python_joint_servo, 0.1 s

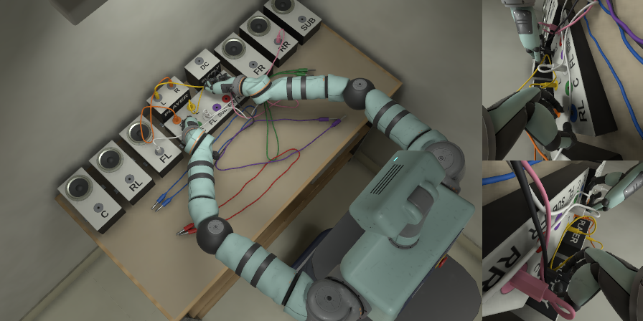R joints 85 33 -73 54 30 -26 1, 805 -110 79, 80 -34 -50, 40 92 1, 12, tips 14 22 90, 14 57 91, 6 37 62. L joints 95 34 -89 57 75 -39 11, 751 91 52, 39 31 -87, -63 78 0, 12, tips 14 -22 90, 14 -57 91, 5 -37 62. Torso joints 159. Base. Camera 216 390 1421, 23 -25 -94, -73 -68 0
right.servo_j([1.477, 0.574, -1.277, 0.947, 0.518, -0.462, 0.024])
right.gripper.move(0.012)
right.move_thumb(0.014, 0.022, 0.090)
right.move_index(0.014, 0.057, 0.091)
right.move_middle(0.006, 0.037, 0.062)
left.servo_j([1.666, 0.591, -1.556, 0.994, 1.304, -0.687, 0.200])
left.gripper.move(0.012)
left.move_thumb(0.014, -0.022, 0.090)
left.move_index(0.014, -0.057, 0.091)
left.move_middle(0.005, -0.037, 0.062)
torso.move(0.159)
base.move(0.000, 0.000, 0.000)

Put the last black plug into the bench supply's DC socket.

right.servo_j([1.476, 0.574, -1.276, 0.948, 0.517, -0.462, 0.024])
right.gripper.move(0.013)
right.move_thumb(0.014, 0.022, 0.091)
left.servo_j([1.654, 0.579, -1.557, 0.975, 1.291, -0.673, 0.196])
left.move_index(0.015, -0.058, 0.091)
